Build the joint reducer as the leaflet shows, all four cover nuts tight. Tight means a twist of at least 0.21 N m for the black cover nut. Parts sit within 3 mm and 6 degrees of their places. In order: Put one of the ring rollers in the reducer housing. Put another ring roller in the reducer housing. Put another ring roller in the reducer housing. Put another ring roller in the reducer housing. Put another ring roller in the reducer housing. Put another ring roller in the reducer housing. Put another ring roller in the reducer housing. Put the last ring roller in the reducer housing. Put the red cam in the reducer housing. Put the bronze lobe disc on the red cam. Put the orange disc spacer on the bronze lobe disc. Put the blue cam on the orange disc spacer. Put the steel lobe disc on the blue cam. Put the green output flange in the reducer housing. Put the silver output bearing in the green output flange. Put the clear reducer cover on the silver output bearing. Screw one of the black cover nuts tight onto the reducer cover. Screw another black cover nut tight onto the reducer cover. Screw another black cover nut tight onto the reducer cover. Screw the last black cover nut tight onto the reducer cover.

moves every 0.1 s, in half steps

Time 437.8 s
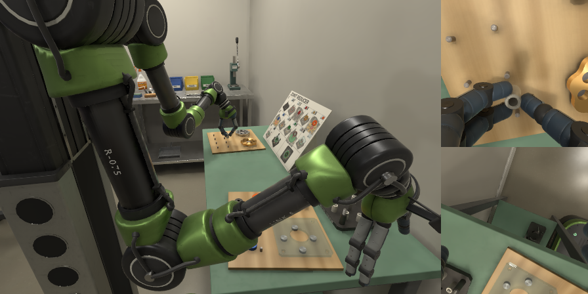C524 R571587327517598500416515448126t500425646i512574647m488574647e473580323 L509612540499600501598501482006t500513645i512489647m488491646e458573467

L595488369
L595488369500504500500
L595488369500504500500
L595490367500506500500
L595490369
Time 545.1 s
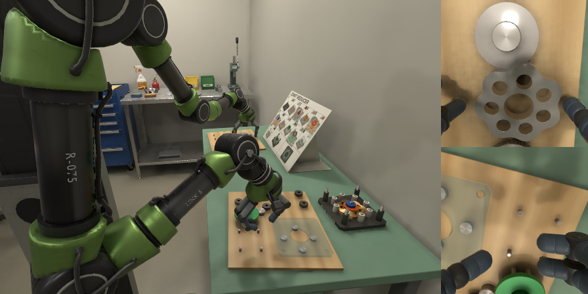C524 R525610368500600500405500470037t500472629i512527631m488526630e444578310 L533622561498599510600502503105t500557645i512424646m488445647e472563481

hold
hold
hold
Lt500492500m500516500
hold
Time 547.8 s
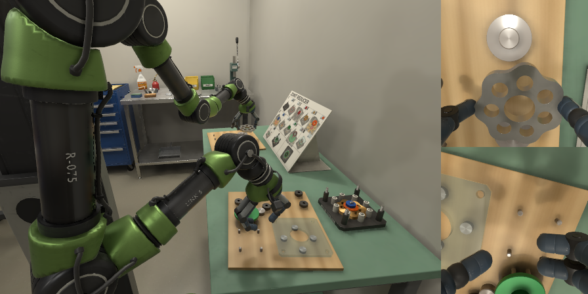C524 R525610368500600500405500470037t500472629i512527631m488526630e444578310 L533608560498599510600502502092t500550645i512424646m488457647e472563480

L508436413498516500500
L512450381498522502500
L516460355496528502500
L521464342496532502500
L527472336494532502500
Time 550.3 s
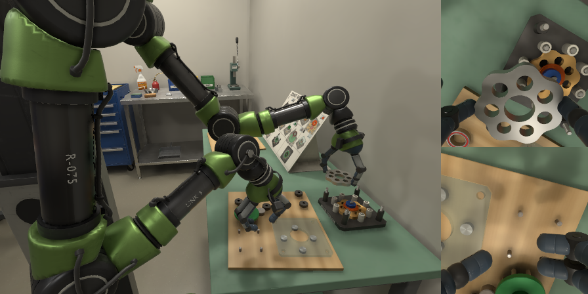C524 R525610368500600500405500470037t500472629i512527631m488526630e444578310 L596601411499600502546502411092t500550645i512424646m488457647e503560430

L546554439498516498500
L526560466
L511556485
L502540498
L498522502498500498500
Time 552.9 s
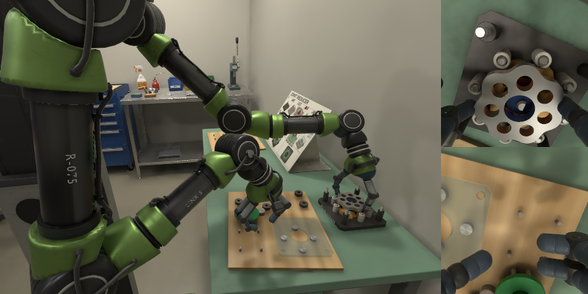C524 R525610368500600500405500470037t500472629i512527631m488526630e444578310 L602617404499600500539500408092t500550645i512424646m488457647e509554428

L498502500
L498504500
L498506500
L498508500
L498510500
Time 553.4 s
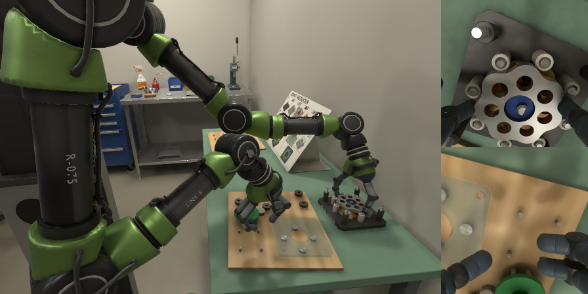C524 R525610368500600500405500470037t500472629i512527631m488526630e444578310 L602619404499600499539500408092t500550645i512424646m488457647e510553428

hold
hold
L498498500
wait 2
R483496549500498500500 Lt500499500m500503500
R471494596 Lt500499500m500501500
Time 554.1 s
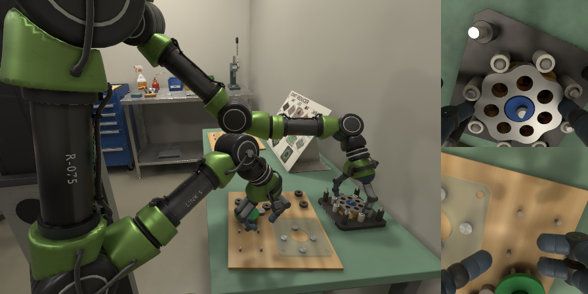C524 R524610369500600500405500470037t500472629i512527631m488526630e445578310 L602620404499600499539500408093t500550645i512424646m488456647e510553428

R459492635500496500500 Lt500501500m500499500
R458490639500496500500 L498494502t500502500m500499500
R467492601 L496482502t500504500m500498500
R482494553 L496466502t500509500m500492500
L496446500t500515500i500501501m500482500
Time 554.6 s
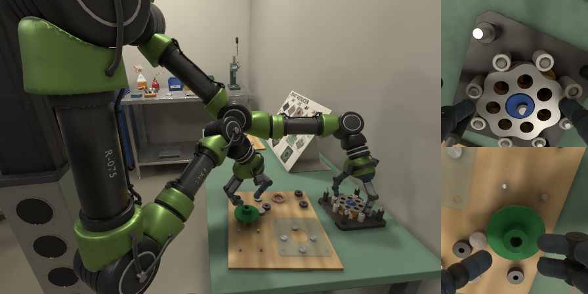C524 R518608392500600499405500467037t500472629i512527631m488526630e457580318 L602617404499600499539500408100t500555646i512424646m488452647e509554428

R496498502 L492430505500498500500t500515499m500485500
L468426530502492498500t500506500i500502501
L440430564502484494500t500499500
L416444594501478492500
L403454609501476492500i500503500m500499500
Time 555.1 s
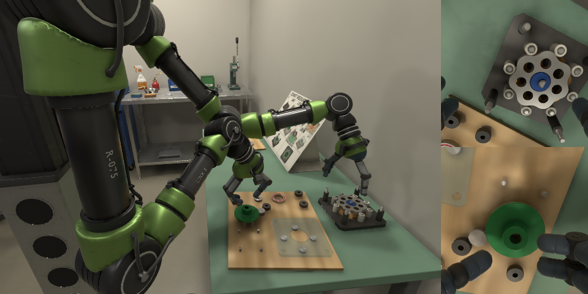C524 R518608393500600500405500467037t500472629i512527631m488526630e457580318 L595603412503600500545499411117t500565646i512426647m488437647e500562431

L396460616501474492500i500505500
L394464616503474492500i500506500
L394464616503474492500i500506500
L396466616501474492500i500505500
L396466616501474492500
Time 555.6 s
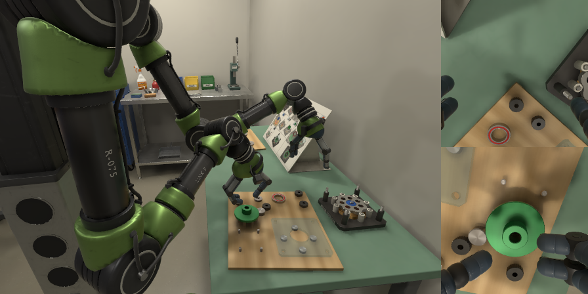C524 R518608393500600500405500467037t500472629i512527631m488526630e457580318 L574595436510600502561496421112t500565646i512435647m488436647e479574438

L396466616501474492500
L396464616501474492500
L398466613501474492500
L414470596500478494500
L433478571500484496500
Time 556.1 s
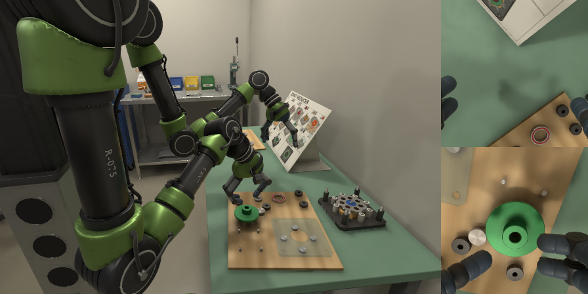C524 R518608393500600500405500467037t500472629i512527631m488526630e457580318 L553588460516599504574491433111t500565646i512436647m488436647e463578441

L459486543500490498500
hold
L492498505502498500500
hold
hold
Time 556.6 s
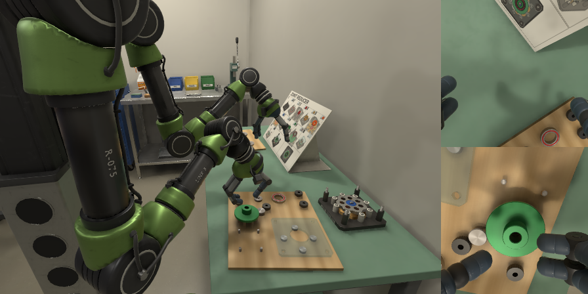C524 R518608393500600500405500467037t500472629i512527631m488526630e457580318 L549587465517598505577490436111t500565646i512436647m488436647e460579441

hold
hold
hold
L500500498
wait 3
R498520498
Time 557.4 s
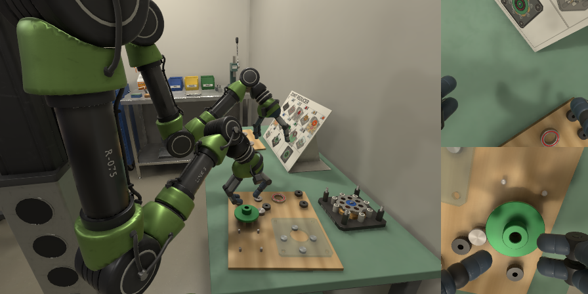C524 R518608393500600500405500467037t500472629i512527631m488526630e457580318 L549587465517598505577490436111t500565646i512436647m488436647e460579441

R500540498
R500552498
R500550498
R498538498
R498524498
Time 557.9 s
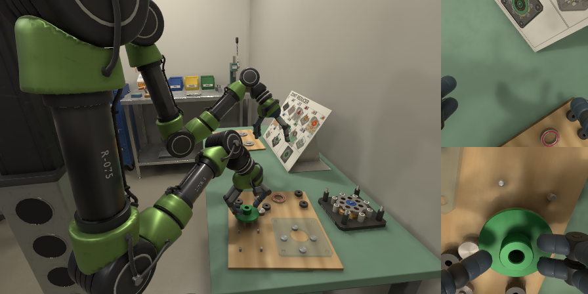C524 R518618393500600500405500467037t500472629i512527631m488526630e456580316 L549587465517598505577490436111t500565646i512436647m488436647e460579441

R498512500502498498500
hold
hold
R498500498500500500500
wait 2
Rt500505500i500495500m500496500
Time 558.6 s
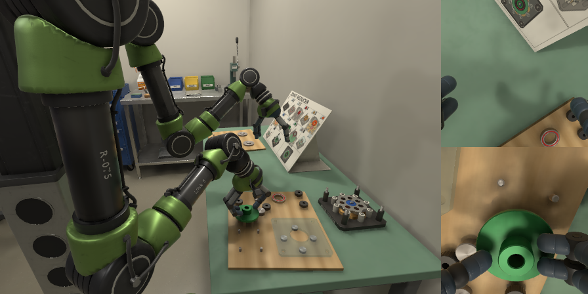C524 R518619393500600500406500467037t500472629i512527631m488526630e456580315 L549587465517598505577490436111t500565646i512436647m488436647e460579441

hold
Ri500495500m500496500
Rt500504500i500495500m500496500
Rt500504500i500495500m500496500
Rt500504500i500495500m500496500
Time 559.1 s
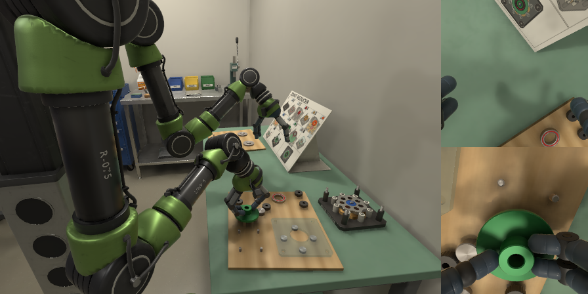C524 R518619393500600500406500467024t500479629i512520631m488520630e456580315 L549587465517598505577490436111t500565646i512436647m488436647e460579441

Rt500499500i500499500m500496500
Rt500502499i500499499m500499500
Rt500505497i500497498m500498499
Rt500507497i500496498m500497498
Rt500505498i500497499m500498499
Ri500496499m500497499
hold
R498496500t500505498
R498494500
R498490500
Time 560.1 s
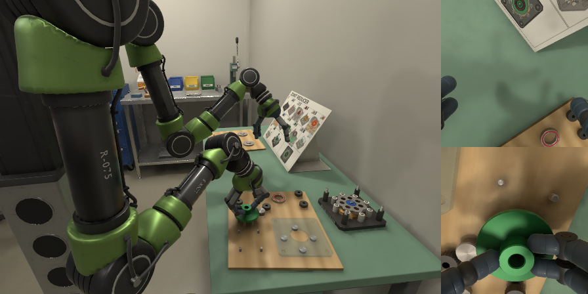C524 R518618393500600500406500467022t500480629i512519631m488520630e456580315 L549587465517598505577490436111t500565646i512436647m488436647e460579441

R500482498i500495498m500496498
R500468498t500505498m500495498
R514458499500504500500
R538454503500508500500
R573458507500512502500t500506497i500494497
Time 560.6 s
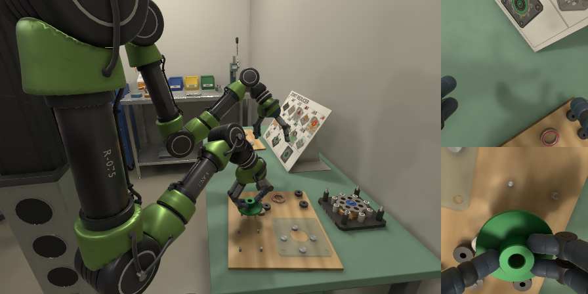C524 R521612393500600500405500469022t500480629i512519631m488520630e457580318 L549587465517598505577490436111t500565646i512436647m488436647e460579441

R611462510500518502500
R637466510500522502500
R653468511500526502500m500494498
R657468513500528502500
R659468513500528502500
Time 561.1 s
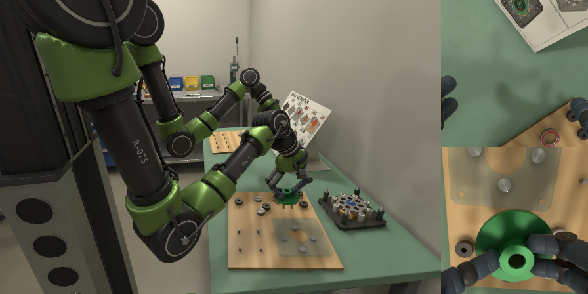C524 R551605396497600501401498486022t500480628i512519631m488520631e473579336 L549587465517598505577490436111t500565646i512436647m488436647e460579441

R659468513500528500500
R659474511500526500500
R659480511500526500500
R659488513500526502500
R649496512500526502500
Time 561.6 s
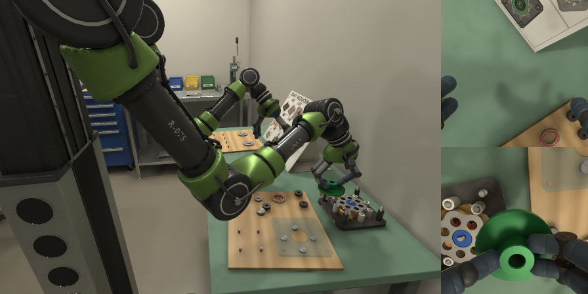C524 R585602399495600501400495505022t500480628i512519631m488520631e498569351 L549587465517598505577490436111t500565646i512436647m488436647e460579441

R627508511500522500500
R595522507500518498500
R558536504
R528536502500506498500
R508528501
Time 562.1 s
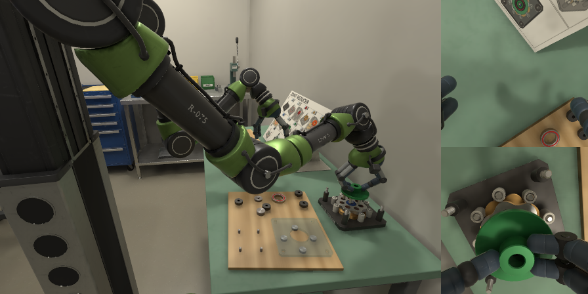C524 R602607400495600501401495515022t500480628i512519631m488520631e513558357 L549587465517598505577490436111t500565646i512436647m488436647e460579441

R500514500
R498506498
R498504498
hold
hold
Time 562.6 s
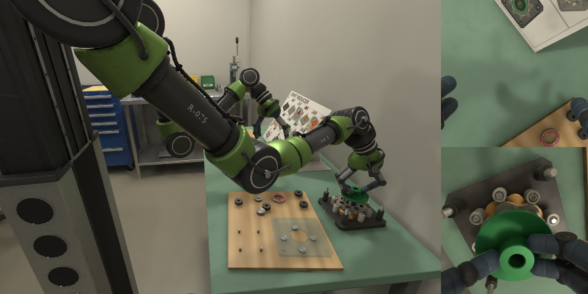C524 R602609400495600501401495515022t500480628i512519631m488520631e513558357 L549587465517598505577490436111t500565646i512436647m488436647e460579441

Rt500505499m500494497
R498496498
hold
hold
hold
R498498500
